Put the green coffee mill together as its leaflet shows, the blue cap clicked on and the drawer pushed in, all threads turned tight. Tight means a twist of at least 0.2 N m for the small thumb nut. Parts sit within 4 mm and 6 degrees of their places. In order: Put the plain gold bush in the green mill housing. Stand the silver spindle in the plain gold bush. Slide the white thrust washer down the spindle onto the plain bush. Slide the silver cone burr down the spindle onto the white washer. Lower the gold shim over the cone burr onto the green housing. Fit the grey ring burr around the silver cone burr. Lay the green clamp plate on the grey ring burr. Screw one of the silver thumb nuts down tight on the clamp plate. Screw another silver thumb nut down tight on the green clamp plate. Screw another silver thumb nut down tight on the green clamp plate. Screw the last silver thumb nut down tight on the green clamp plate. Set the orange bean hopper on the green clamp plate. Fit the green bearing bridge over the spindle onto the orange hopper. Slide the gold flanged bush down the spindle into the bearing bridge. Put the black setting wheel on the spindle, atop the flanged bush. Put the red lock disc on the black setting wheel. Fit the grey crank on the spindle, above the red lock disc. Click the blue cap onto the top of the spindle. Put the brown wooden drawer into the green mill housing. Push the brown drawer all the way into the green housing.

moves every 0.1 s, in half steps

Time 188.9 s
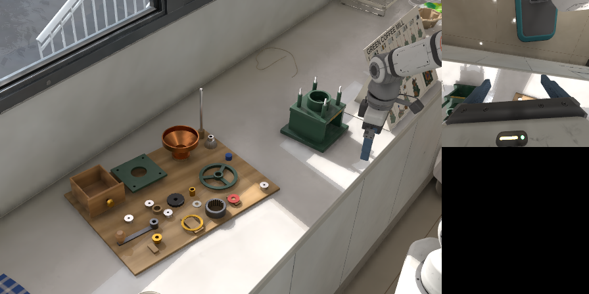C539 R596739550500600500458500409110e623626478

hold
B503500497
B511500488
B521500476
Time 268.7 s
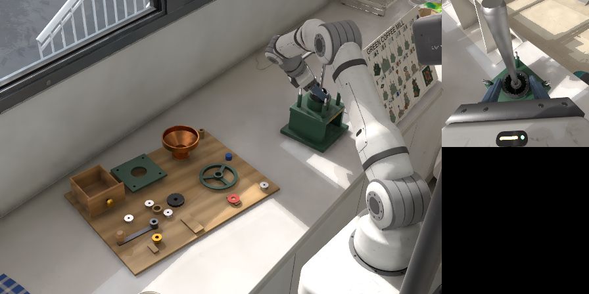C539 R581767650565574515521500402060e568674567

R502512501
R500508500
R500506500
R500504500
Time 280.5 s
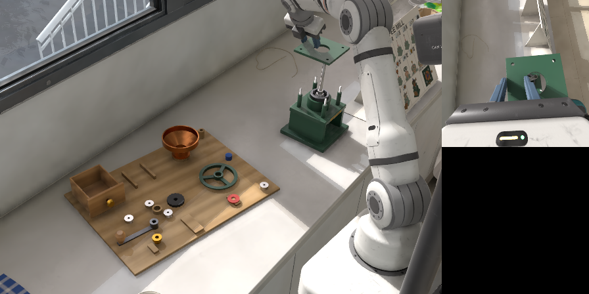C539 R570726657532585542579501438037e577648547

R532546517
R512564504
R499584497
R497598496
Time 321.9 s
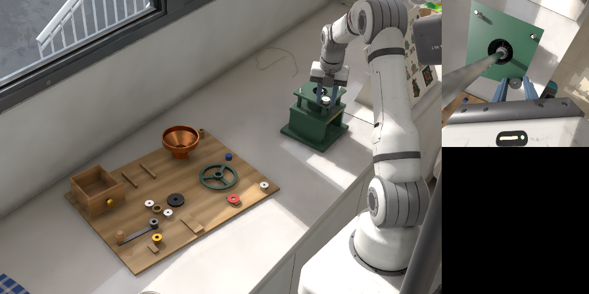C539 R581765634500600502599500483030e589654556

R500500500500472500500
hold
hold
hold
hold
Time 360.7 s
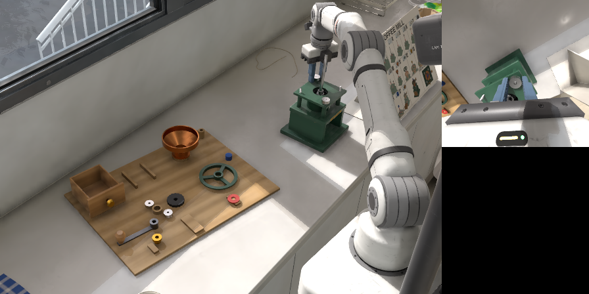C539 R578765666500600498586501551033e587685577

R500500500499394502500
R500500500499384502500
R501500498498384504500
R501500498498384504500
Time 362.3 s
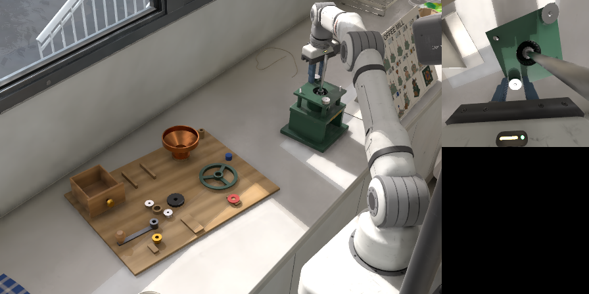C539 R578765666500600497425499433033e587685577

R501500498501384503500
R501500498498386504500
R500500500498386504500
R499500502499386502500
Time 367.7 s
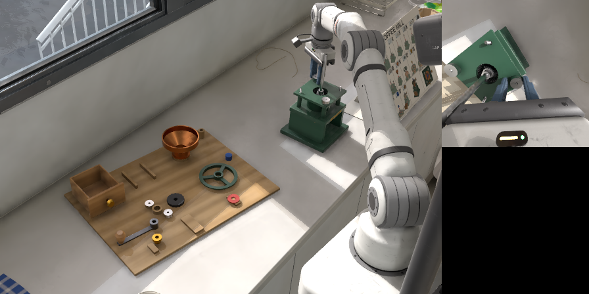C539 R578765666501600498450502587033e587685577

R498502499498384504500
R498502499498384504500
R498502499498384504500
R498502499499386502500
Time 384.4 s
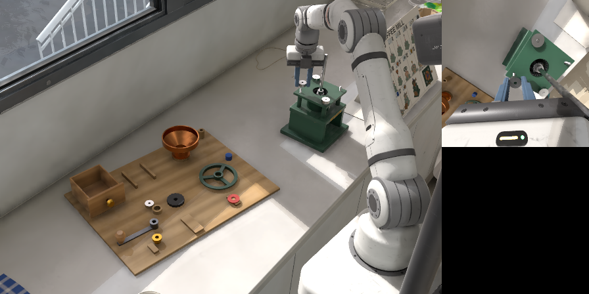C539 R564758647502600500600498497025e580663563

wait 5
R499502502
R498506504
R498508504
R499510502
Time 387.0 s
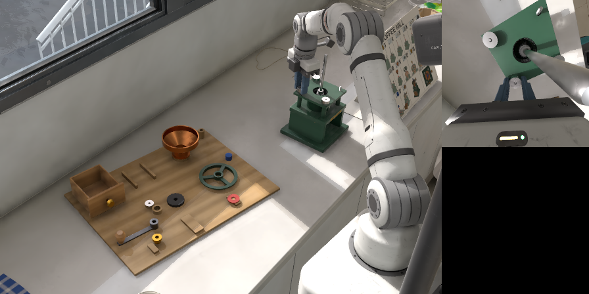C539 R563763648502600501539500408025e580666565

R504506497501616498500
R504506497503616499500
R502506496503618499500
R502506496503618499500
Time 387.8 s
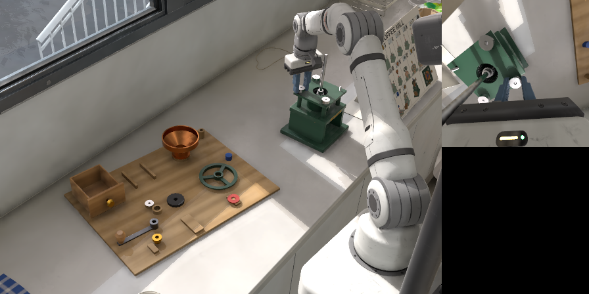C539 R564763648502600501405502470025e580666565

R500506496503616499500
R500506496501616498500
R500506496500616500500
R500506496502616501500
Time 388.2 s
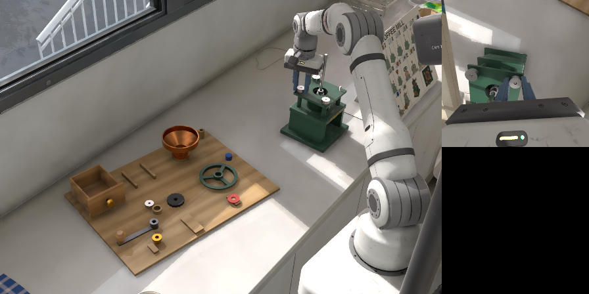C539 R564763648502600500413501550025e580666565

R500506496503616499500
R500506496503616499500
R499506497502618501500
R499506497502618501500
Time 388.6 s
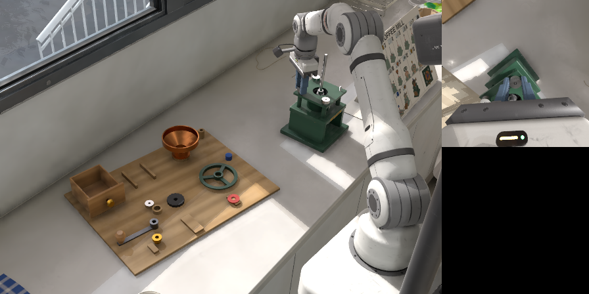C539 R564764648502600501479500598025e580666565

R499504497503616499500
R499504497503616499500
R499504497503616499500
R499504497503616499500
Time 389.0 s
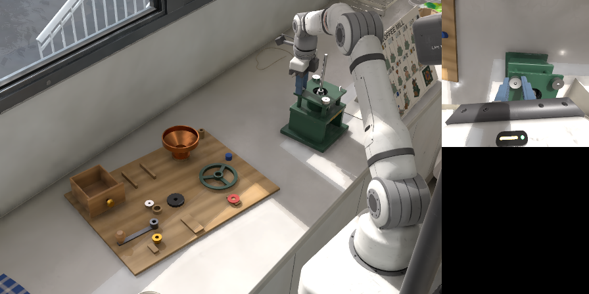C539 R564764648502600500558499581025e580666565

R499506497503602499510
R499504497503524499508
R499504497500440500500
R500502500498394499500
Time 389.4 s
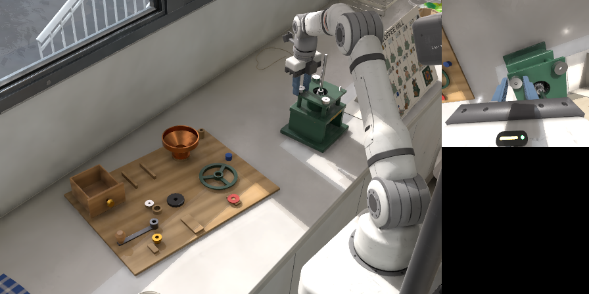C539 R563764648502600500573499568033e580666565

R502500501497386501500
R500500500497384501500
R500500500497384501500
R500498500497384501500
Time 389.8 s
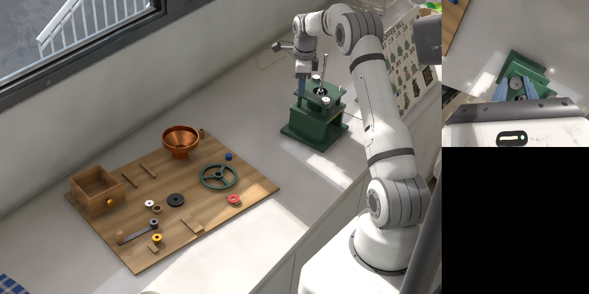C539 R563764648502600500498500600033e580666565

R500498500497386501500
R500500500497386501500
R501500498498386499500
R500500500498384499500
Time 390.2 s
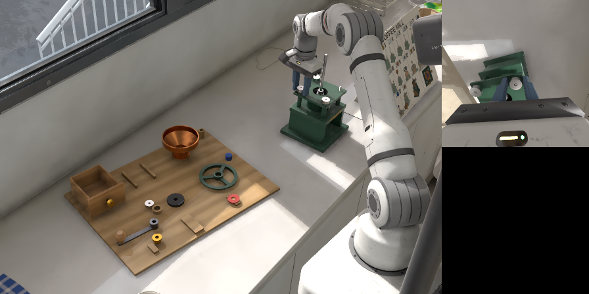C539 R564764648502600500425501566033e580666565

R500498500496384500500
R500500500496384500500
R502500501497386501500
R501500498497386501500
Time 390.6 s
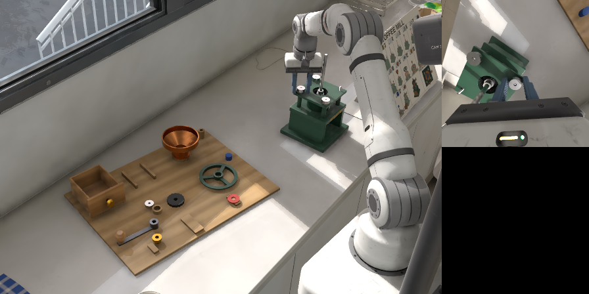C539 R564764648502600500401502489033e580666565

R501500498497386501500
R500500500498384499500
R502500501498384499500
R500498500497384501500
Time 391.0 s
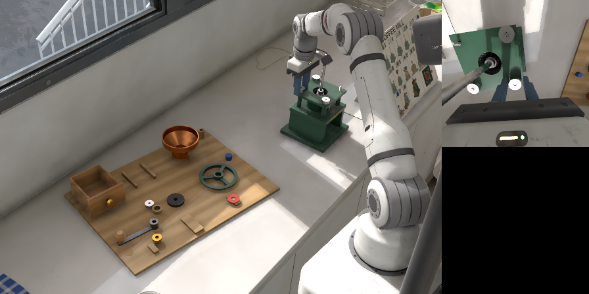C539 R564764648502600501442502419033e580666565

R500500500496386500500
R500500500497386501500
R500500500497384501500
R501498498498384499500
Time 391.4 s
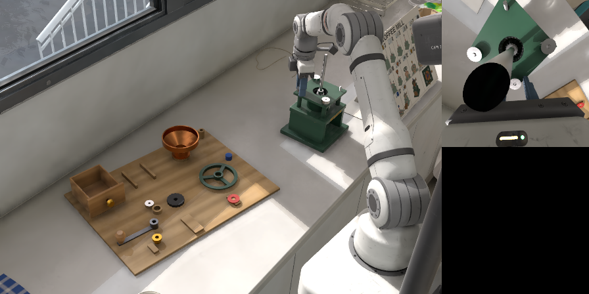C539 R564764648502600500521500402033e580666565

R500500500498386499500
R500500500497386501500
R500500500497384501500
R500500500497384501500
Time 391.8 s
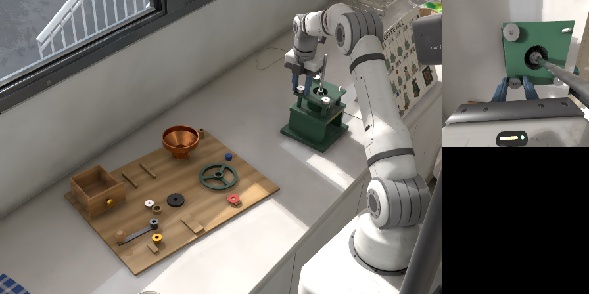C539 R564764648502600500587498450033e580666565

R500498500497392501467
R500500500498432499500
R502500501500472500500
hold
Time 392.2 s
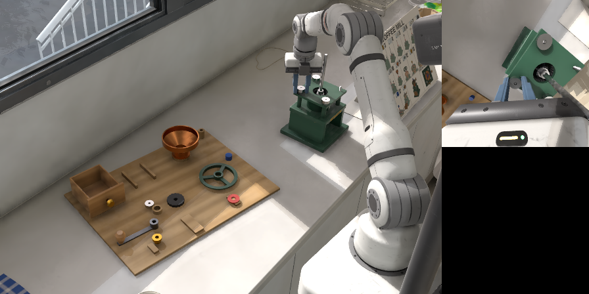C539 R564764648502600500600498500025e580666565

hold
hold
hold
R501500498501548498500
R501500498503594499500
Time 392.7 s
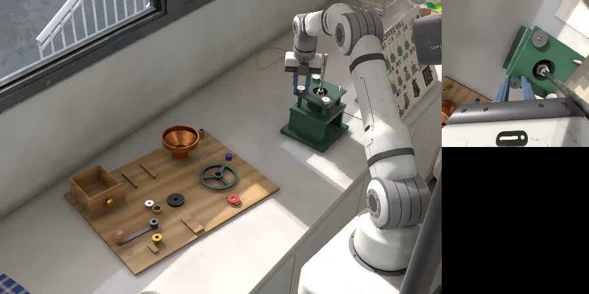C539 R563764648502600500597498478025e580666565

R501500498503614499500
R503500499503614499500
R503500499503616499500
R503500499503616499500
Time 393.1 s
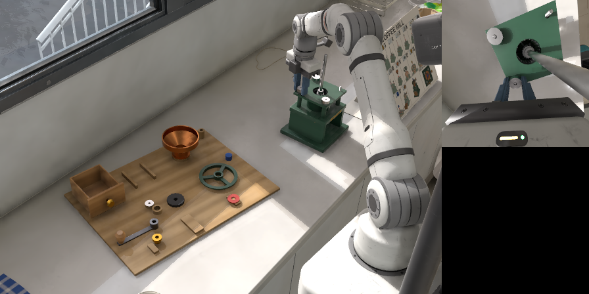C539 R563764648502600500549499413025e580666565

R503500499503616499500
R504500497503616499500
R504500497503616499500
R504500497503616499500
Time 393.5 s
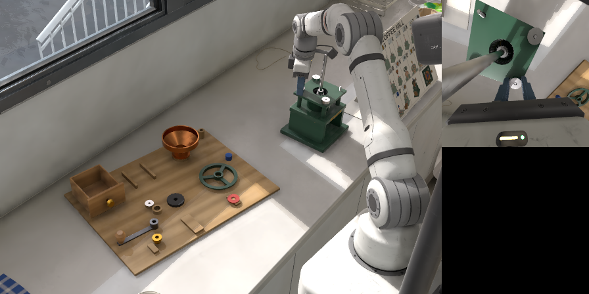C539 R563764648502600500469500405025e580667565

R504500497503616499500
R504500497504614497500
R503500495504614497500
R503500495504616497500
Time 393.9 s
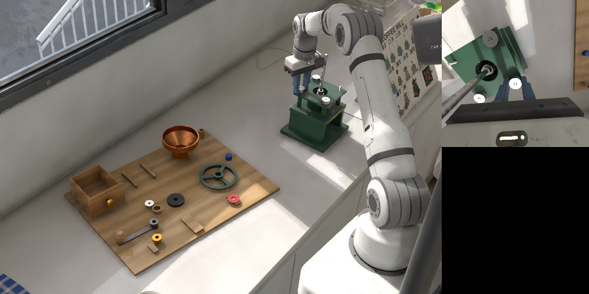C539 R563764649502600500409502459025e580667565

R503500495503616499500
R503500495503616499500
R501500494501616498500
R500500496501616498500
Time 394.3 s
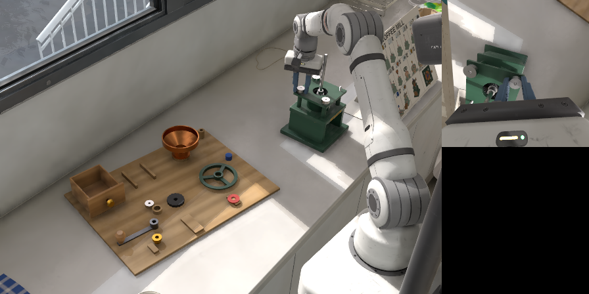C539 R564764649502600500409501541025e580666565

R500500496501616498500
R500500496503616499500
R500500496503614499500
R500500496503614499500
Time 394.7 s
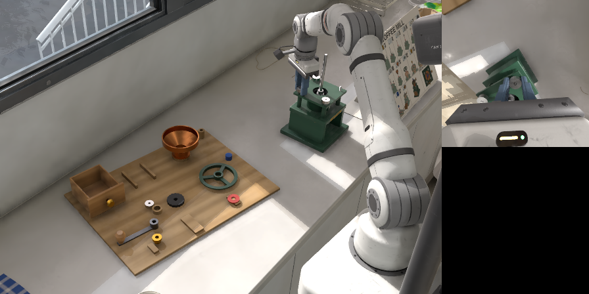C539 R564764648502600500469501595025e580667565

R500500496503616499500
R499500497503616499500
R499500497504616500500
R499500497504616500500
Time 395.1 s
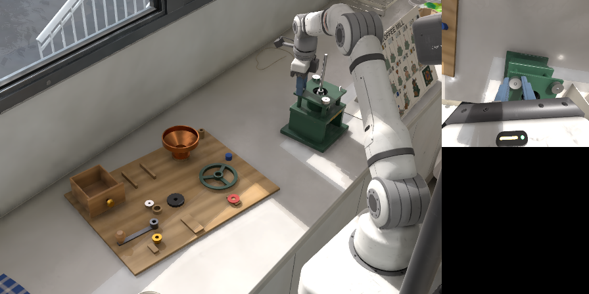C539 R564764648502600500550499587025e580667565

R499500497504616500500
R499500497503600499510
R501500498501522498508
R501500498500438500500
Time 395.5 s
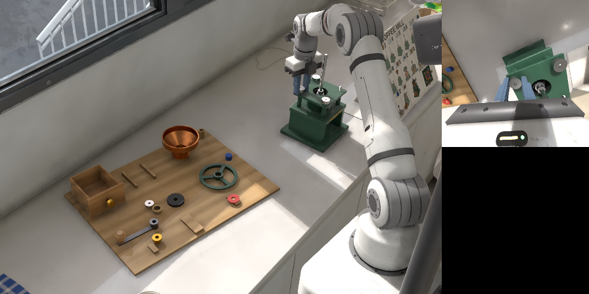C539 R564765648502600500580499561030e580667565

R501500498498394499500
R500500500498384499500
R499500502498384499500
R500500500497384501500
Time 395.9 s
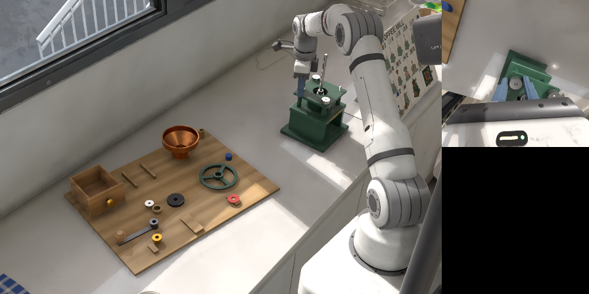C539 R564765648502600500509499600033e580666565

R500498500497384501500
R500498500497386501500
R500500500496386500500
R501500498496384500500
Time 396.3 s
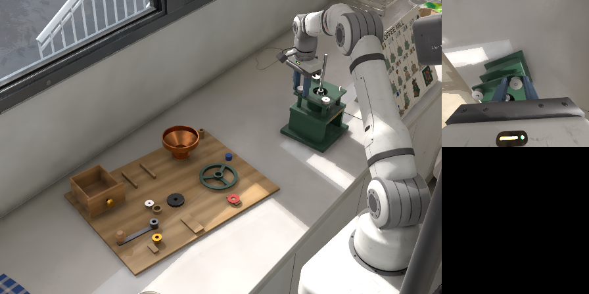C539 R564765648502600500432502574033e580667565

R500500500497384501500
R500500500497386501500
R500500500497386501500
R500500500497384501500
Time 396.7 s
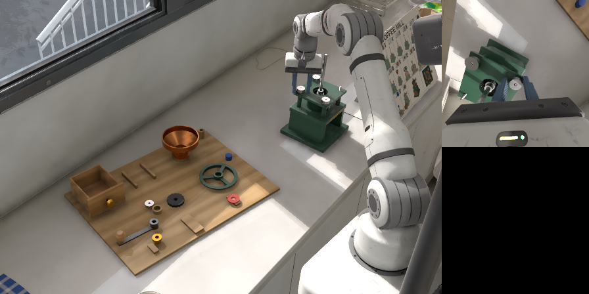C539 R564765648502600500400502500033e580667565

R501498498498384499500
R501498498498386499500
R500500500497386501500
R500500500496384500500
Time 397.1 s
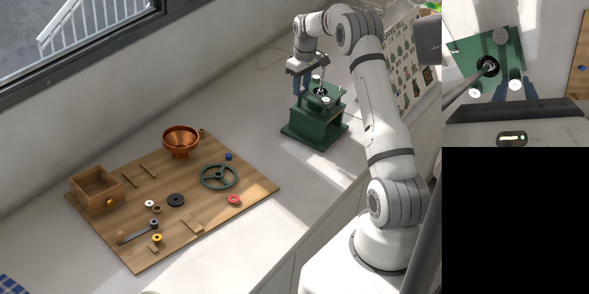C539 R564765648502600500433501426033e580666565

R500500500496384498500
R500500500498386499500
R500500500497386501500
R500498500497384501500
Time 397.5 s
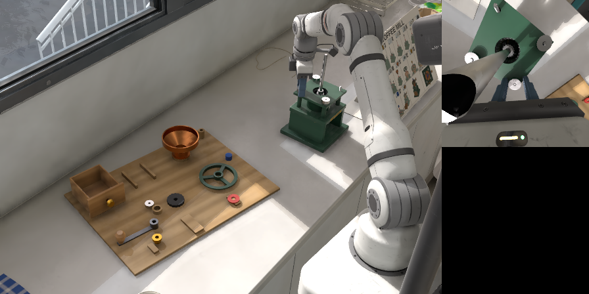C539 R564765648502600500510500401033e580666565

R500498500497384501500
R500500500497386501500
R500500500497386501500
R500500500497384501500
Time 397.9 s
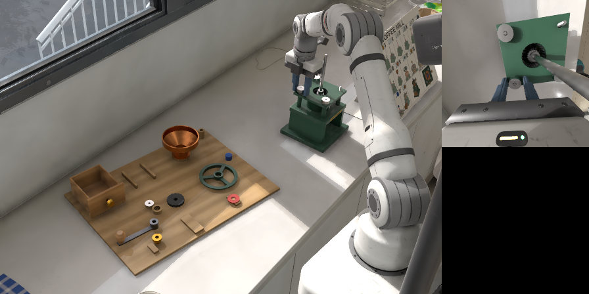C539 R564765648502600500581499441033e580667565

R501500498498384499500
R501500498498392499467
R500500500497430501500
hold
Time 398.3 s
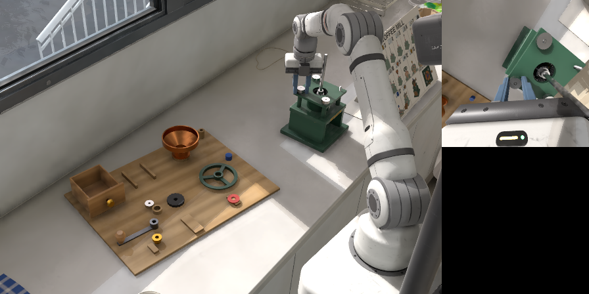C539 R564765648502600500600498499025e580666565

R502500501500496500500
hold
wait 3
R502500501501546498500
R502500501503592499500
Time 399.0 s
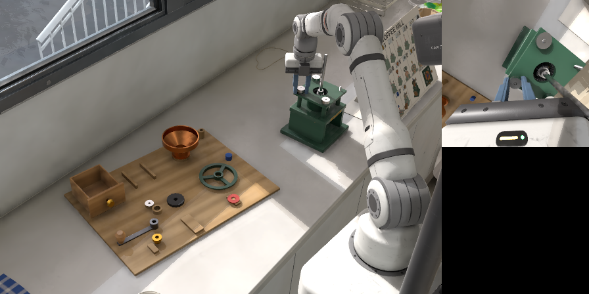C539 R564765648502600500599498488025e580667565

R502500501503614499500
R502500501503616499500
R503500499503616499500
R503500499504616497500
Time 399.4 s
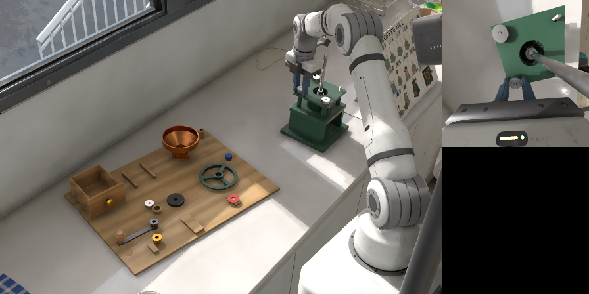C539 R563765648501600500559499419025e580667565

R503500499504616497500
R504500497503616499500
R504500497503618499500
R504500497503618499500
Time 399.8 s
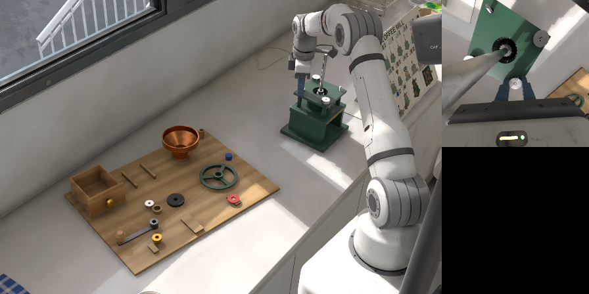C539 R563765648502600500479500402025e580667565

R505500496503616499500
R505500496504616497500
R505500496504616497500
R503500495504616497500
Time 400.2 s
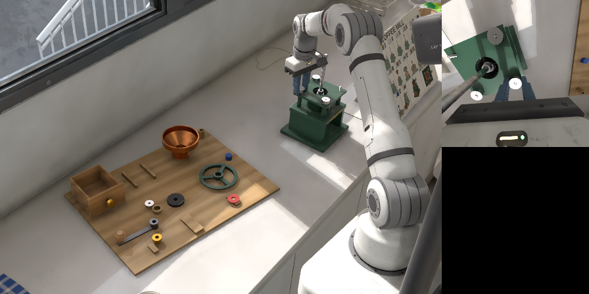C539 R563765649501600500414501450025e580667565

R503500495503616499500
R503500495501618498500
R501500494501618498500
R500500496501616498500
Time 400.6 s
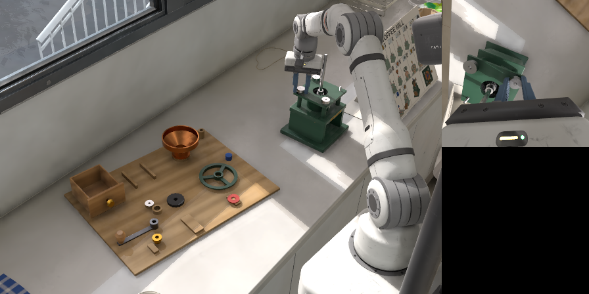C539 R564765649502600500405501531025e580667565

R500500496503616499500
R500500496503616499500
R500500496503616499500
R500500496503616499500
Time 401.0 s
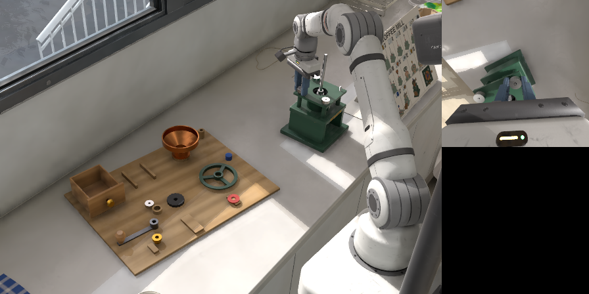C539 R564765648502600500458501591025e580667565

R500500496503616499500
R499500497503616499500
R499500497503616499500
R499500497504616500500
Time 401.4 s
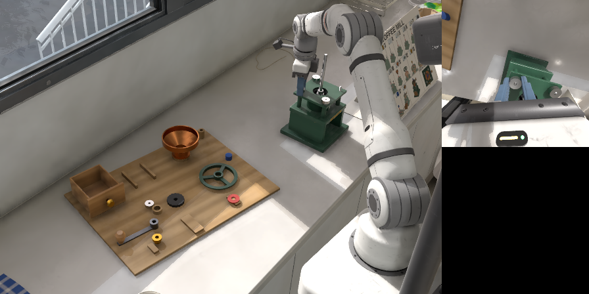C539 R564765648502600499539500592025e580667566

R499502497504618500500
R499502497503602499510
R501502498501524498508
R501502498501440498500
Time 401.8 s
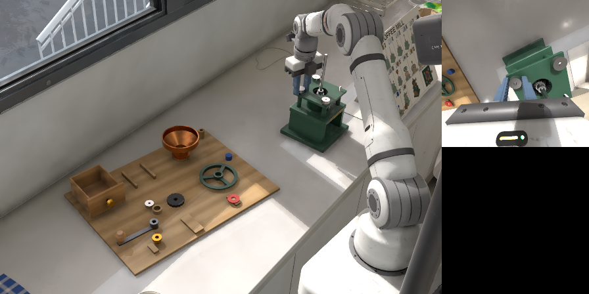C539 R564765648502600500583499555032e580667565

R498502499498394499500
R499502497496384498500
R500500500496384500500
R500500500497384501500
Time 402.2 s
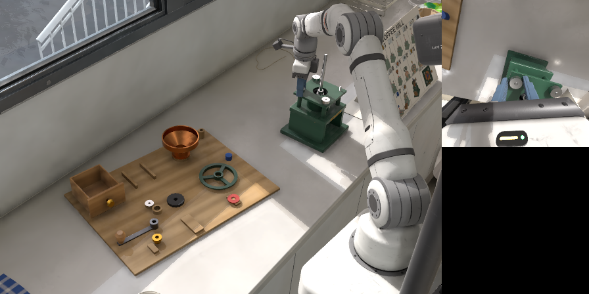C539 R564765648502600500519499598033e580667565

R500502500497384501500
R498502499497384501500
R498502499496386500500
R498502499496386500500
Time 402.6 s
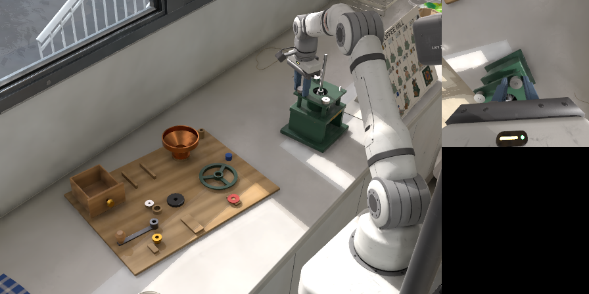C539 R564765648502600501440501580033e580666565

R498502499496384500500
R499502497496384500500
R499502497496384500500
R499502497496384500500
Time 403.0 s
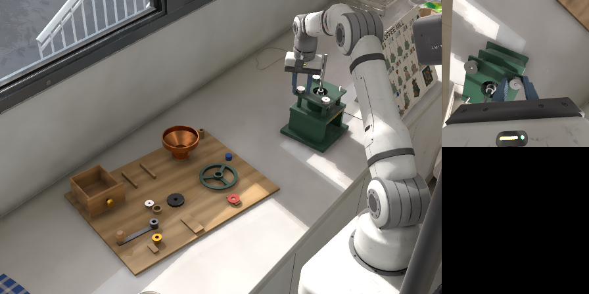C539 R564765648502600500400502509033e580666565

R501502498496384500500
R501502498496384500500
R500502500497386501500
R500502500498386499500
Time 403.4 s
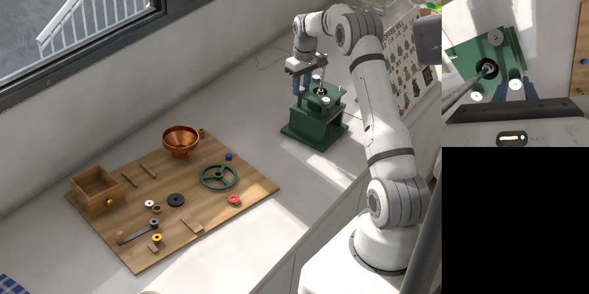C539 R564765648502600500426501433032e580667565

R501502498498384499500
R500500500497384501500
R499500502496384500500
R500502500497384501500
